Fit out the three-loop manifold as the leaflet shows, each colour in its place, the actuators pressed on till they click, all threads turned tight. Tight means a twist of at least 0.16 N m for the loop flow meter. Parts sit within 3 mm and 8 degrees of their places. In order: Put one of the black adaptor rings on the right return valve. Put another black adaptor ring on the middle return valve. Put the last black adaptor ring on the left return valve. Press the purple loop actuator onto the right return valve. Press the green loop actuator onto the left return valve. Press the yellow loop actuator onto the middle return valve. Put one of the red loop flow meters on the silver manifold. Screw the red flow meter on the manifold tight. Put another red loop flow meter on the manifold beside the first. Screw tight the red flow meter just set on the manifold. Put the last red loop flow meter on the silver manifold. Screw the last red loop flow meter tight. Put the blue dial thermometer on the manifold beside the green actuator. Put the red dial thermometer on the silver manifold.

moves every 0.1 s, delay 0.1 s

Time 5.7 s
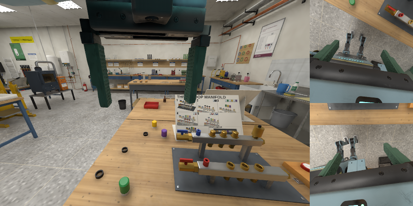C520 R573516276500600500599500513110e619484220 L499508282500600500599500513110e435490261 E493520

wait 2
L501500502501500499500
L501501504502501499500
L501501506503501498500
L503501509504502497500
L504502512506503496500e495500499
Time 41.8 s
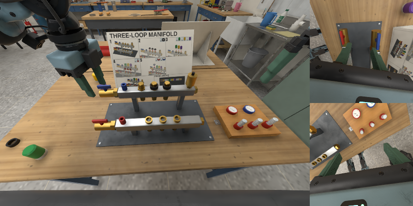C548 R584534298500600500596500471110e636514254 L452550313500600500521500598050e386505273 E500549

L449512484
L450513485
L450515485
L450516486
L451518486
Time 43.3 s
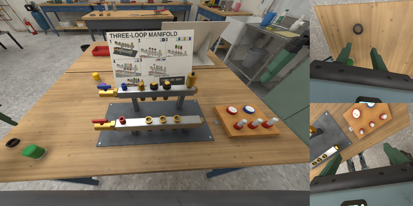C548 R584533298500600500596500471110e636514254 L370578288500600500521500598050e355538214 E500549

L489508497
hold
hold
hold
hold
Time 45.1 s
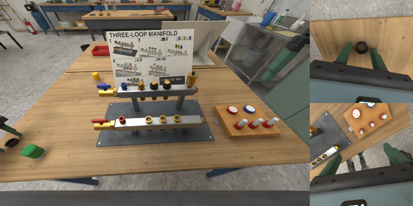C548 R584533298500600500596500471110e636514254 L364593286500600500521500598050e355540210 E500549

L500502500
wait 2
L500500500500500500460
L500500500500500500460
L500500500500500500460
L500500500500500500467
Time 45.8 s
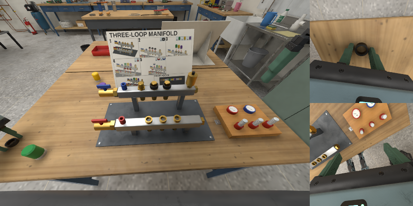C548 R584533298500600500596500471110e636514254 L364595286500600500521500598033e355540209 E500549

hold
hold
L502493501
L506482502
L517473505
L532471509
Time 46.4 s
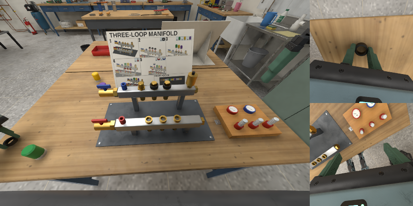C548 R584533298500600500596500471110e636514254 L365591286500600500521500598031e355540210 E500549

L542472513
L546474514
L547476514e503484533
Re500498499 L547477514e505479534
L548477514e507477536
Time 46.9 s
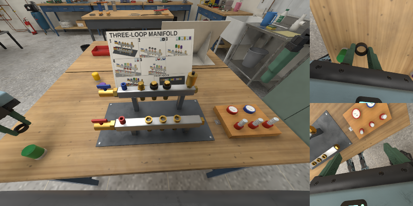C548 R584533298500600500596500471110e636514254 L387576293499600500521500598031e355534224 E500549

L548477514e510475536
L548478514e514476539
L547477514e517476538
L548478514e520477538
L548479514e524475537
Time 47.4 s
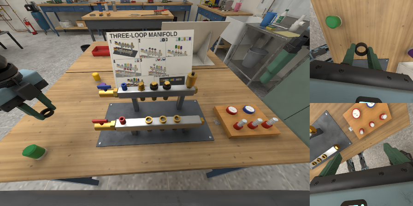C548 R584534298500600500596500471110e636514254 L413564301499600500521501598031e362521245 E500549

L548480515
L548481516
L549483516
L550485517e537480532
L550488518e539481529
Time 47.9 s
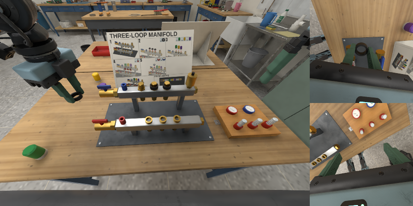C548 R584534298500600500596500471110e636514254 L440553309500600499521501598031e378508266 E500549

L550490518e541486528
L550493519e544489527
L550497520e546492525
L550500520e545495521
L549502520
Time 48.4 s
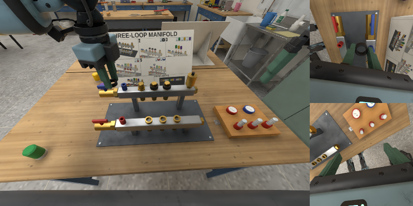C548 R584534298500600500596500471110e636514254 L468548320500600499521501598031e402501282 E500549

L542504518501500500500
L530507513
L517507507
L506503503
hold
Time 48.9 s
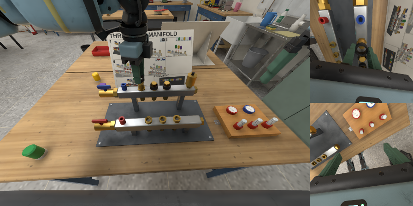C548 R584534298500600500596500471110e636514254 L488550328500600500521500598031e422501289 E500549

hold
hold
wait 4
L499503499
L498506499
L499508499
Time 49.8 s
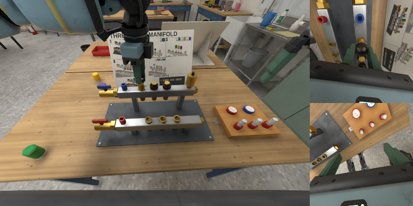C548 R584534298500600500596500471110e636514254 L488551328500600500521500598031e422502290 E500549

L500509500
L500511500
L500511500
L500511500
L500510500
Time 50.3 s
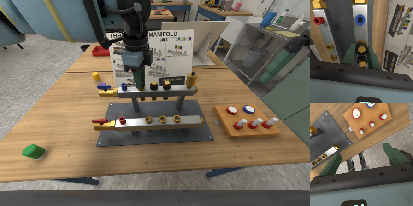C548 R584534298500600500596500471110e636514254 L488556328500600500521500598031e421504290 E500549

L500507500
L500504500
hold
hold
L500501500500500500525
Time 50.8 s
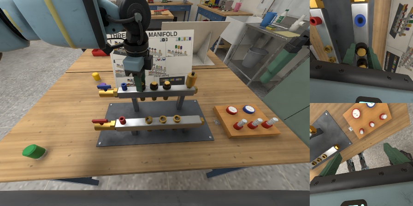C548 R584534298500600500596500471110e636514254 L488559328500600500521500598031e420506291 E500549

hold
hold
hold
L500494500
L500483500
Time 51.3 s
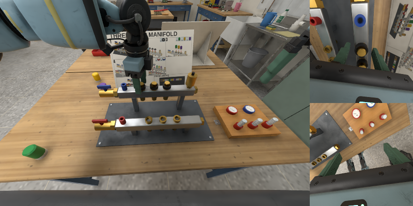C548 R584534298500600500596500471110e636514254 L488559328500600500521500598056e420506291 E500549

L492476505500501500500
L478476513500502500500e491491494
L467483520500503500500e485496494
L461492523500504500500e482501495
L458501524500504500500
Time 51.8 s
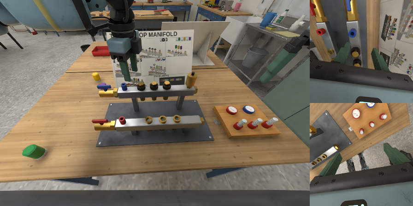C548 R584534298500600500596500471110e636514254 L477549334500600500525500597056e417502289 E500549

L458505525500504500500
L459511525500503500500
L460515524500503501500
L462520523500504501500
L463523522500504500500
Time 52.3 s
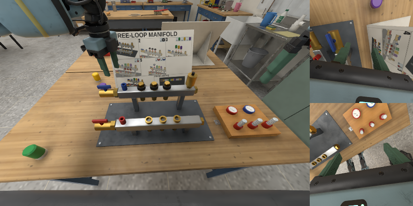C548 R584534298500600500596500471110e636514254 L454554347500600500532500595056e408508288 E500549

L465527520500503500500
L466529520500503500500
L468531519500504500500
L471533517501504500500
L478530513501503500500
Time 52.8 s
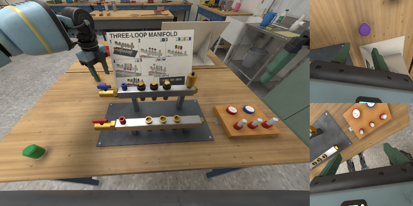C548 R584534298500600500596500471110e636514254 L435570358500600499538500592056e403518289 E500549

L486524508e500509502
L495515503
L499506501
hold
hold
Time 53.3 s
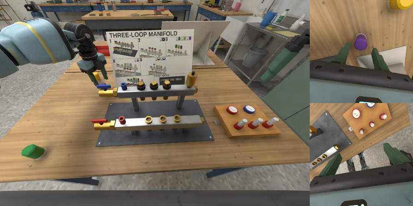C548 R584533298500600500596500471110e636514254 L430578361500600500540500592056e402522289 E500549

L499507500
L498515499
L498521499
L498523499
L499520500
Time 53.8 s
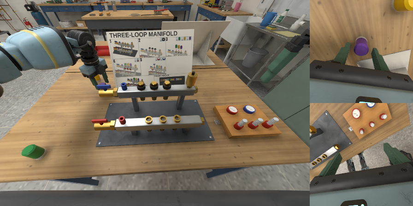C548 R584533298500600500596500471110e636514254 L429585361500600500540500592056e402525289 E500549

L500515500
L501507500
hold
L500500500
hold
L500500500500500500460
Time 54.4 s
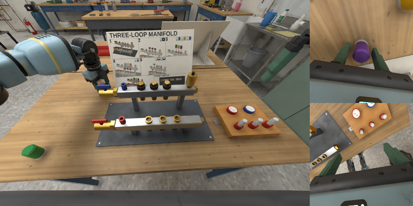C548 R584533298500600500596500471110e636514254 L429591361500600500540500592056e401528290 E500549

L500500500500500500460
L500500500500500500460
L500500500500500500490
L500498500500500500490
L500487500500500500490
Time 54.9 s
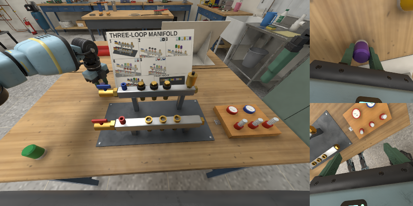C548 R584533298500600500596500471110e636514254 L429591361500600500540500592036e401528290 E500549

L500474500
L503460499500499500500
L506451498500498500500
L514449495500497500500
L521453492499497501500
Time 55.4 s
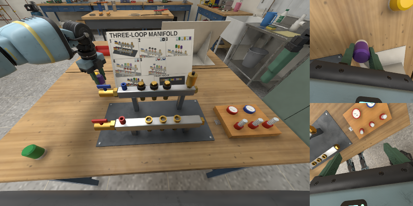C548 R584533298500600500596500471110e636514254 L431574361500600500539499592036e402521289 E500549

L530460489500497501500e513476500
L537466486500497500500e513478499
L541473484500497500500e514483500
L544479483500497500500e517486502
L547482483500497500500e520486502
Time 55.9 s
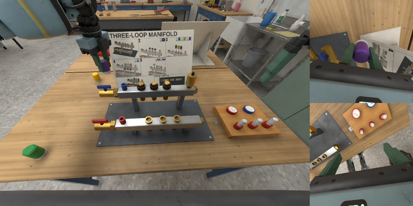C548 R584534298500600500596500471110e636514254 L448554354500600500533500594036e409510289 E500549

L548484482500497499500
L548487482500497499500
L548489481500497500500
L549492481499497500500
L550494481
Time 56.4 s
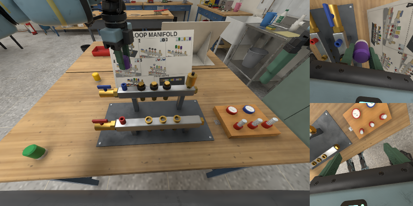C548 R584534298500600500596500471110e636514254 L474546344500600500527500596036e421504290 E500549

L549497482500498500500
L549499481501497500500e532493499
L549501481500497499500e533494498
L545502483500497499500
L535505487
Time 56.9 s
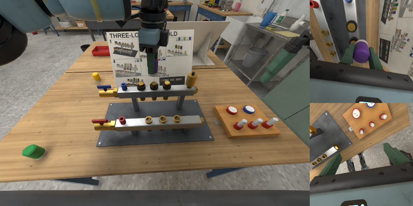C548 R584534298500600500596500471110e636514254 L502545334500600500522500597036e439500291 E500549

L523507491
L511505495
L503501499
hold
L500500500
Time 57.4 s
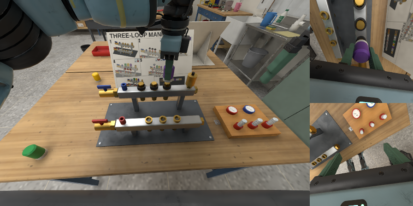C548 R584534298500600500596500471110e636514254 L513547330500600500521500598036e447501291 E500549

hold
L499503500
L499506499
L499508499
L500509500
L500509501
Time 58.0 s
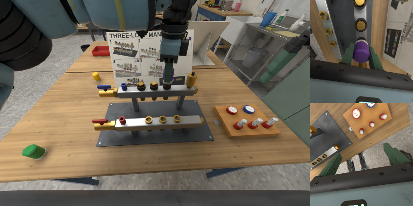C548 R584534298500600500596500471110e636514254 L513549329500600500521500598036e446502291 E500549

L500509500
L500509499
L500509500
L500512500
L500514500
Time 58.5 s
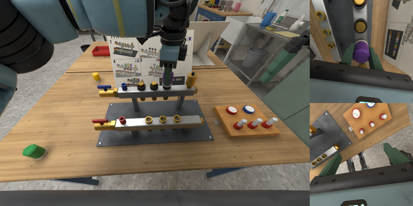C548 R584534298500600500596500471110e636514254 L513553330501600501521499598036e445504292 E500549

L501514500
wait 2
L501505500
L501497500
L501495500
hold
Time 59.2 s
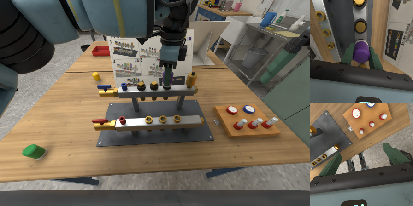C548 R584534298500600500596500471110e636514254 L513553329500600500521500598036e446504292 E500549

hold
hold
L501495500500500500520
hold
hold
hold
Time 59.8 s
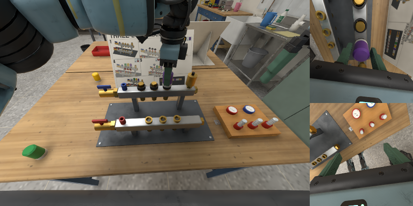C548 R584534298500600500596500471110e636514254 L513551330501600501521499598054e446503292 E500549

L499499500
L500488500
L499475499
L492466493
L482464487
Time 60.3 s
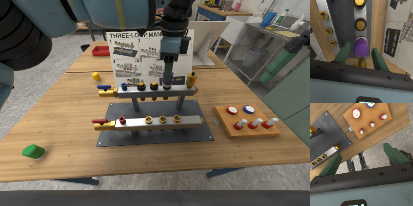C548 R584534298500600500596500471110e636514254 L513546329500600500521500598056e446501291 E500549

L471471480e468480491
L462483474e457483490
L457491471
L456497471
L455502473
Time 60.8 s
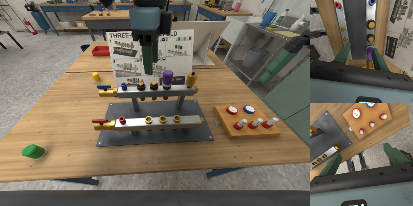C548 R584533298500600500596500471110e636514254 L496533317500600501521499598056e427492285 E500549

L454508475499500501500
L454513477e452507484
L455517479e454509482
L454519480e454514481
L454521482e456517479
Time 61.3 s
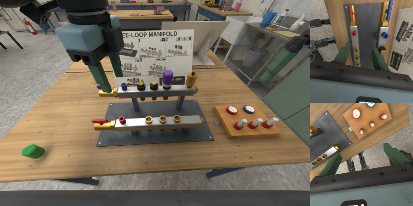C548 R584533298500600500596500471110e636514254 L471538304500600501521499598056e400495277 E500549

L455522483
L456523483
L457523484
L456524484
L456524484e466525465
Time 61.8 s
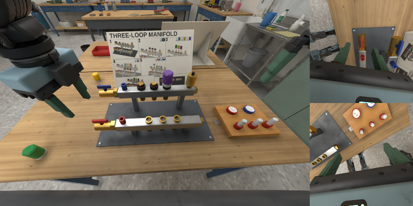C548 R584534298500600500596500471110e636514254 L447550294500600501521499598056e377507263 E500549

L456524484e469525461
L456524484e472529459
L456524484e476530457
L456523484
L456523484
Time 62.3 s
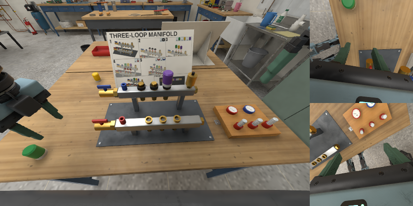C548 R584534298500600500596500471110e636514254 L422564285500600500521500598056e360522241 E500549

L458524485
L461524486
L470521489
L481516493
L491509497
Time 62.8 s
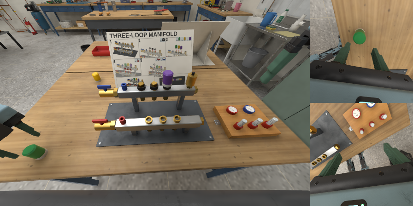C548 R584534298500600500596500471110e636514254 L401577277500600500521500598056e355537217 E500549

hold
hold
L500500500
L500502500
L499508500
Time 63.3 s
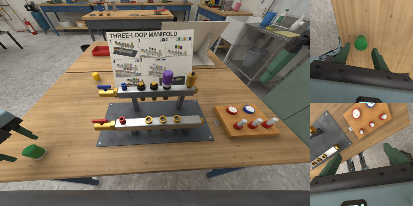C548 R584534298500600500596500471110e636514254 L398579277500600500521500598056e355538214 E500549

L499515500
L499521499
L499524499
L500520500
L500514500
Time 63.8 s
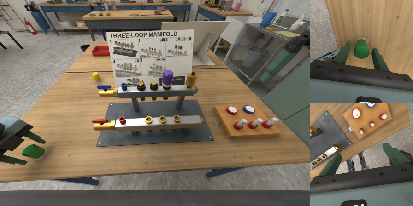C548 R584534298500600500596500471110e636514254 L398589276500600500521500598056e355539213 E500549

L500508500
hold
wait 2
L500500500500500500460
L500500500500500500460
L500500500500500500460
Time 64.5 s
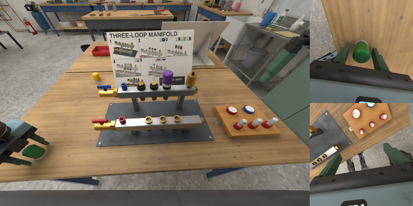C548 R584534298500600500596500471110e636514254 L398592277500600500521500598054e355539212 E500549

L500500500500500500461
hold
hold
L502493501
L505481503
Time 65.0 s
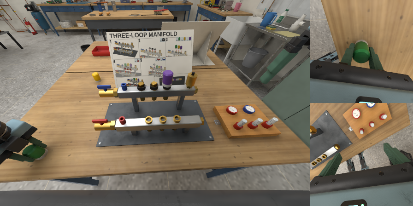C548 R584534298500600500596500471110e636514254 L398592276500600500521500598036e355539212 E500549

L513471509
L524466517
L532465523
L535467526e510472550
L537469527e514467549
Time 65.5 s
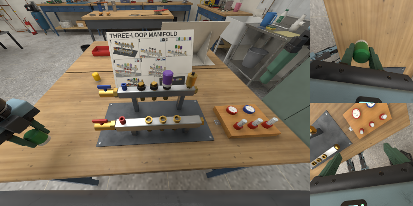C548 R584534298500600500596500471110e636514254 L409575285500600500521500598036e356533227 E500549

L537470526
L538471526
L539471527
L540473526
L540474526
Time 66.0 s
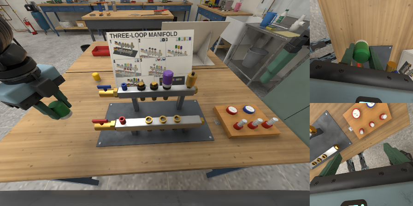C548 R584534298500600500596500471110e636514254 L430558299499600500521500598036e367516253 E500549

L542476526e535475534
L543480525e538476531
L545483525
L547487524
L549491523
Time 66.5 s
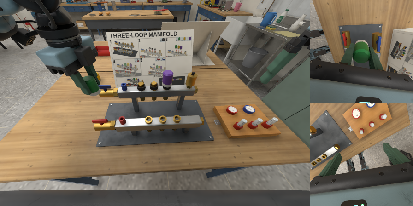C548 R584534298500600500596500471110e636514254 L454547313499600500521500598036e387504273 E500549

L549495522e546491524
L549499521e547493521
L549502521e548497519
L542505518
L530507513
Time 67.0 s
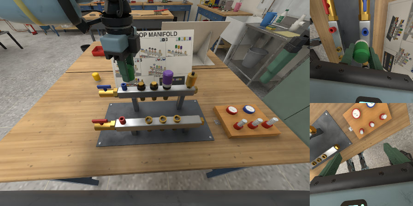C548 R584534298500600500596500471110e636514254 L481545325499600500521501598036e413500286 E500549

L517506507
L507503503
hold
hold
L498502499
